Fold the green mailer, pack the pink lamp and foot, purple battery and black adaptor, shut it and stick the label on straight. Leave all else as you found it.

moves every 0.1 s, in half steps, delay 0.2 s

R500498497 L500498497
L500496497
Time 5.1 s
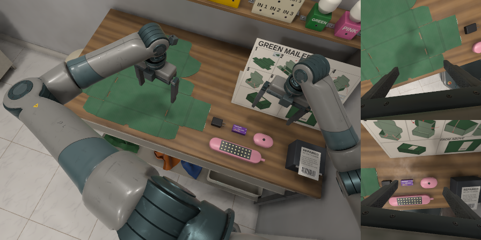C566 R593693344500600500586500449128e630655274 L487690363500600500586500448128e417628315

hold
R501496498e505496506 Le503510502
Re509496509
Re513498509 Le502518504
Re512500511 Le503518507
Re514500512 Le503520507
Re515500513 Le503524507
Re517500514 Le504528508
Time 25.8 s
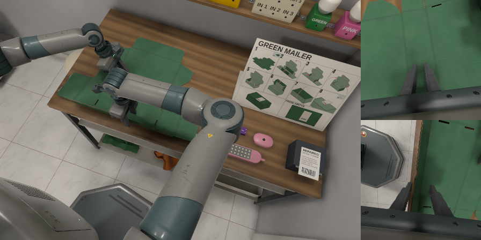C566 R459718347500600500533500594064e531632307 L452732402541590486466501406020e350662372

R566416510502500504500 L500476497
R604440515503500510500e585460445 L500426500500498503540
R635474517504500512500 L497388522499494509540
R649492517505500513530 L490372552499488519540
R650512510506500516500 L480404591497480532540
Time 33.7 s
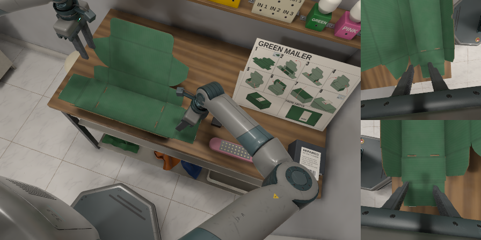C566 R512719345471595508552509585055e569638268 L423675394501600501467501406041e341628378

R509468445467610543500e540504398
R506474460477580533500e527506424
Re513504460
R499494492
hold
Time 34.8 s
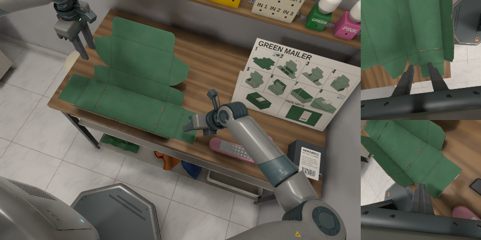C566 R514712335453587517587543522000e579638247 L423675394500600501467501406041e341628379

hold
hold
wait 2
B497497503
B487490512
B475479524
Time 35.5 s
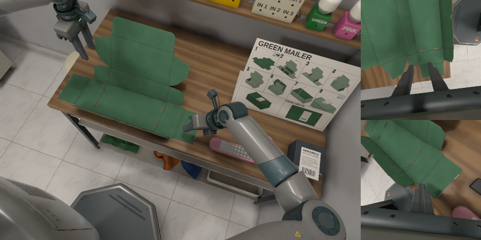C566 R514712335453587517587543522000e579638247 L423675393500600501467501406041e341627378

B465470532
B461467535
L502496494500500500500 B464471532
B474479525
R500504507 B488489513
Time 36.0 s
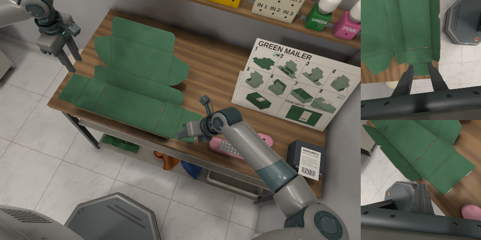C566 R507712326452587513585543530000e580638243 L412674376500600501475501403041e332627355

hold
hold
hold
hold
hold
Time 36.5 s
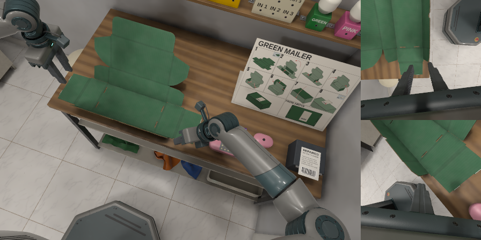C566 R505713322451587510584544533000e580638242 L407676368500600500479500402041e328628343

hold
hold
hold
hold
hold
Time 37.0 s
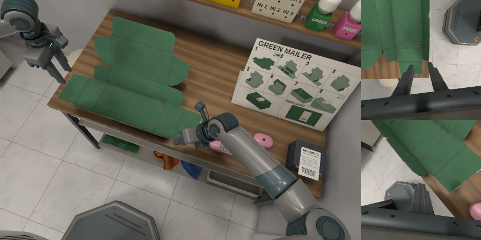C566 R505712321451587511584543533000e580638242 L407675367500600500479500402041e328628342

R484478508502506504500 L538534505500504500500
R471460521503514510500 L578570511500508500500
R458454524501522516500 L611604517500512500500
R458466517498528520500 L619612518500512500500
R464484502493530524500 L618616517502512501500
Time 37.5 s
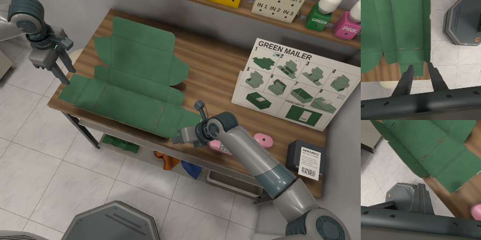C566 R503710323450586513584544531000e580637242 L411679368500600500477500403041e332630344

R475500490487532525500 L612620515503512500500
R482514480483530524500 L591630513503510500500
R487524476482530526500 L566640510
R488530475482530526500 L538638505e544564490
R488532475482532526500 L516626502
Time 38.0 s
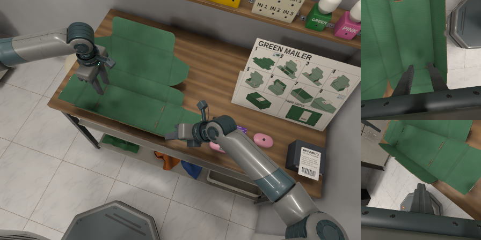C566 R496707324441578519580558511000e581640239 L435703372499600499469499405041e354643349

R489532478480530525500 L504602501
R488534482480530525500 L498580499
R486544492486522520500e494534488 L498556499
R482556502492514514500 L498540499
R478562517499504509500 L498534499
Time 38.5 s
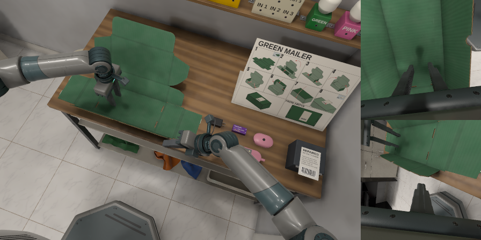C566 R494714319431569523567573483000e581649231 L440729373500600500468500405041e359655346

R480562535500502507500 L500532500
R501544572502500504500 L500528500
R518524606
R514506625
R489494622e445508598 L498528499
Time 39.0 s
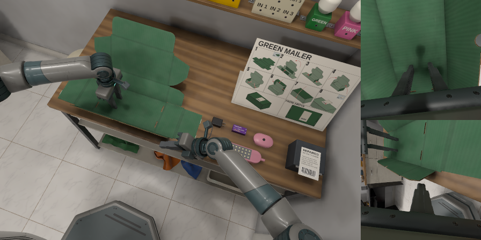C566 R491725324428565524561576479000e577657235 L440733373500600500468500405041e360657345

R449490603e445500596
R416492580e446496587
R391498543
R384506508
R409508487
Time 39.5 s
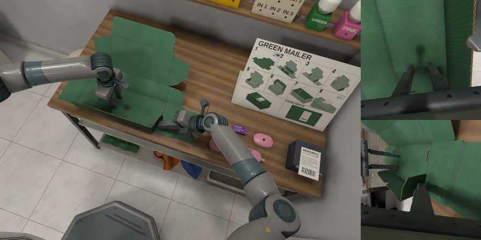C566 R487725346427564524561577480000e566660254 L440733373500600500468500405041e360657345

R452504485
R520496502
R578488521
R625482527e523490475
R650482527503500500500e525488476
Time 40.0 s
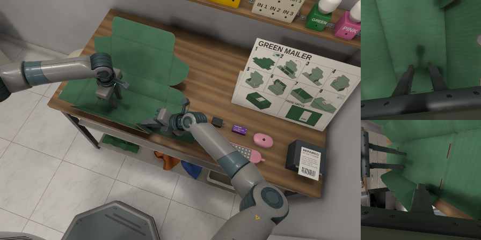C566 R472726346428565525561576480000e562660259 L440733373500600500468500405041e360657345

R659494546515500496500e515494482
R660508572526500491500
R643514589524500490500
R622510594
R587504591
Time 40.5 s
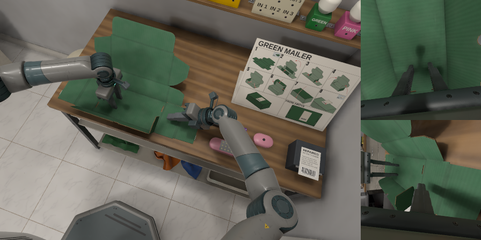C566 R501724355429564529562577485000e565659255 L440733373500600500468500405041e360657345

R554500587
R528502581
R499502578
R469504576
R440508568
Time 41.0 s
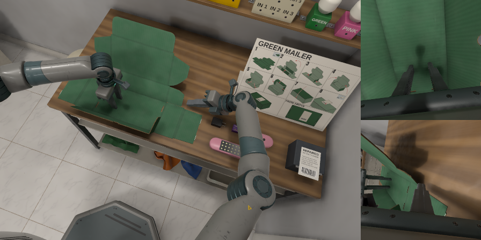C566 R519725372430563533564576490000e552659270 L440733373500600500468500405041e360657345

R443506543
R457506509e506504495
R478504479e570514449
R485502462
R484502457
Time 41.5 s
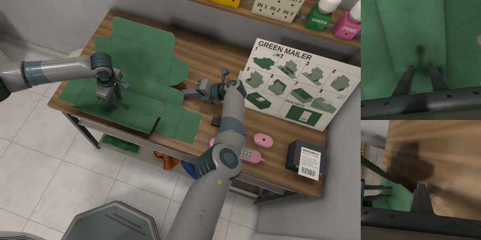C566 R511726384430564533565576490000e534656285 L440733373500600500468500405041e360657345

R481500457
R481500457
R483500458
R469494454
R444484448e548496453
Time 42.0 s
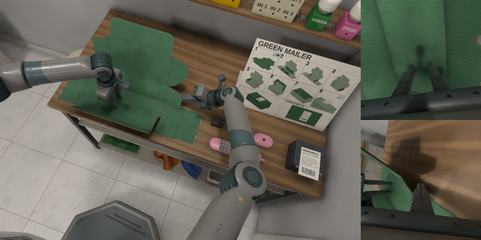C566 R508726376431564533565575489000e550659272 L440733373500600500468500405041e360657345

R414478459e534492470
R391480481e506490499
R386494520e465500536
R393512554e425512565
R418520564e415518568
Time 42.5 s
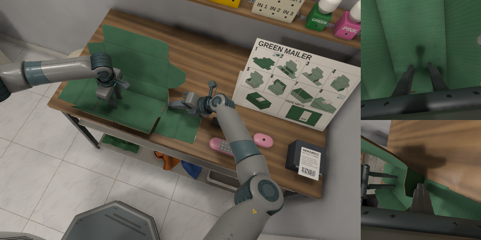C566 R496724368431564534565575489000e558658265 L440733373500600500468500405041e360657345

R451518551e434514549
R497502508e490502507
R539482459e550490460
R575470421e593480424
R601464402e607476404
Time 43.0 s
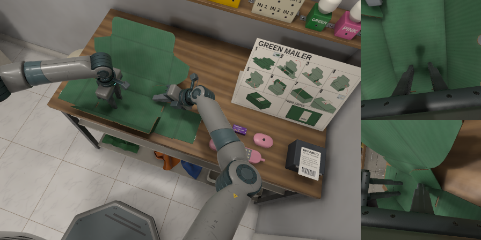C566 R481726376431564533565575489000e546660274 L440733373500600500468500405041e360657345

R607472407494500488500e594454419
R601488422482502470500e569422458
R594502437473502452500
R591510444467504440540
R594512447465504436540
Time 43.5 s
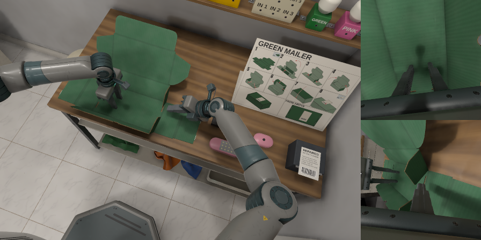C566 R499720360435569532569571487000e565652259 L440733373500600500468500405041e360657345

R596510448463506435532
R595508449465506436500e479412551
R588504452465504439500e470422552
R571502462473504452500
R543498477483502468500
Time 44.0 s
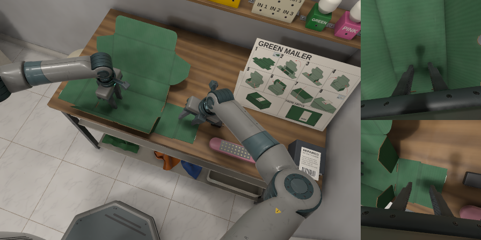C566 R518723348471595514591532472050e567632264 L440733373500600500468500405041e360657345

R521498491
hold
hold
hold
hold
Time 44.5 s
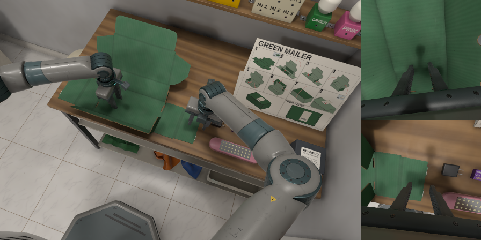C566 R527723343493600503594508468050e564624269 L440733373500600500468500405041e360657345

hold
R499502502
R498502503
hold
R499502502
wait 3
R493528503
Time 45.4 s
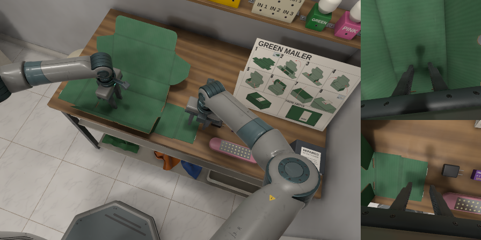C566 R527723344493600503594507468050e564625270 L440733373500600500468500405041e360657345

R488554506
R487564505
R488552506
R491532506
R489518505
R487508505
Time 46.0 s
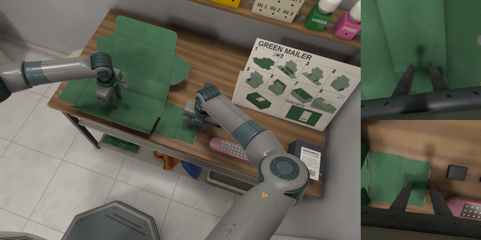C566 R525731344493600503594507468050e561630272 L440733373500600500468500405041e360657345

R481504506
R478504507
R478502507500500503500
R484500506
R487496505
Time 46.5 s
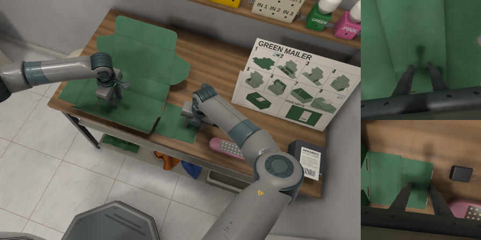C566 R523733345494600502595506468051e559631273 L440733373500600500468500405041e360657345

R487488505e497490505
R487478505
R481466506
R474458509
R465450512
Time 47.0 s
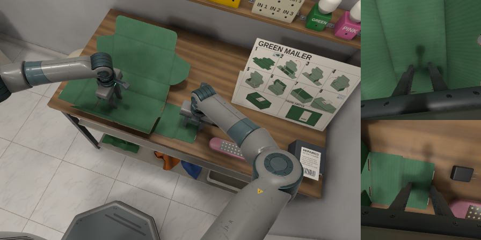C566 R523732345495600502594506468052e559630274 L440733373500600500468500405041e360657345

R458446514
R448448517
R450460516501498506507
R477490508
R513526495
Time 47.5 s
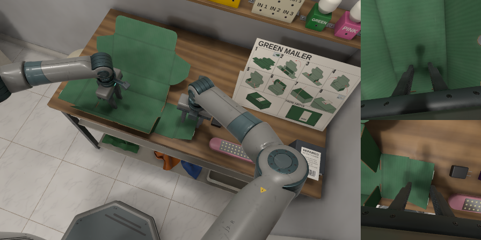C566 R520722346496600502594505467053e559624275 L440733373500600500468500405041e360657345

R542560486e525534471
R552574483503500507500
R536568487
R516556494
R490534503
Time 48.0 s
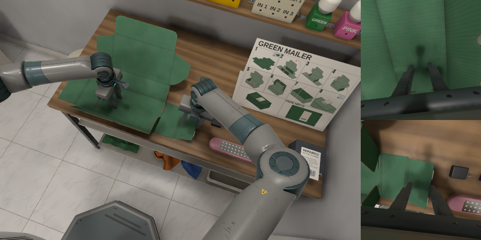C566 R522726346493600502595507468050e560627273 L440733373500600500468500405041e360657345

R473514510
R470484511
R473458510
R465440512e491464516
R454432517
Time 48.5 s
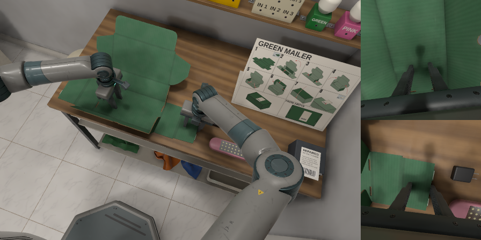C566 R523732345493600502594507468052e560631273 L440733373500600500468500405041e360657345

R442440520
R429450524
R423468526505498511500
R423478526507500517500
R420456527510500527500e500500500
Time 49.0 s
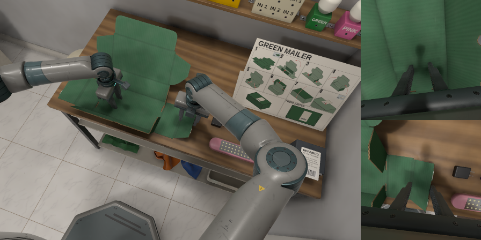C566 R516720348494600502594506467051e557623277 L440733373500600500468500405041e360657345

R410426530512500535500e505494496
R393412537514500542500e502496497 Le503506495
R380418542515500545500e495512504
R369446547513500544500e481530513
R367476546512500538500e468548521
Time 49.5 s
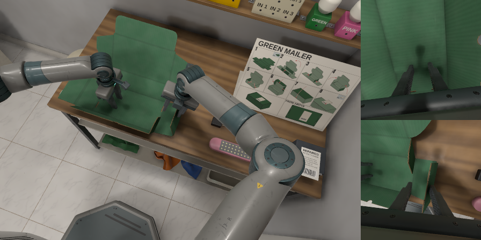C566 R496707354474596509591528469051e556622278 L440733373500600500468500405041e360657345

R380502542509500529500e455550532
R400518534506500519500e455540532
R432522523e462530527
R470516511e481514513
R529490491499500494500
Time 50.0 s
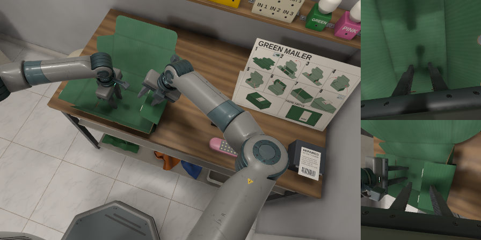C566 R471703363454587516583549472050e548630283 L440733373500600500468500405041e360656345

R584466471496500485500
R629464456491500471500
R642470451487500464500e540428472 Le503514495
R625452458484500457500
R596424468484500457500
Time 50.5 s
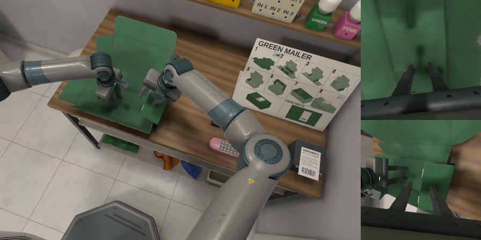C566 R479700360459590515585544471050e552625280 L440733373500600500468500405041e360656345

R557426482487500466500
R529454491
hold
hold
R503500500
